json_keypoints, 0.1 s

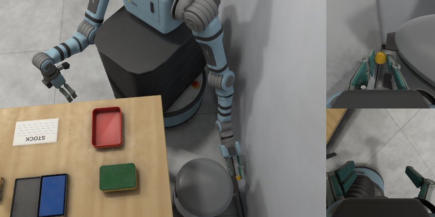R 454 -212 457, 0 0 -100, 0 -100 0, 120. L 226 627 325, 53 75 -40, 79 -61 -11, 30. Camera 620 550 1554, -32 -29 -90, -64 77 -1
{"right": {"points": [454.1, -211.7, 576.7, 454.0, -141.8, 456.7, 454.0, -281.8, 456.7]}, "left": {"points": [162.5, 536.9, 372.3, 245.3, 611.9, 321.9, 206.2, 642.2, 327.3]}}

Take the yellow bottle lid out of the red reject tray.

{"right": {"points": [454.0, -211.8, 576.4, 453.9, -141.8, 456.4, 453.9, -281.8, 456.4]}, "left": {"points": [165.0, 540.8, 381.8, 239.8, 626.1, 341.5, 224.1, 638.4, 343.2]}}
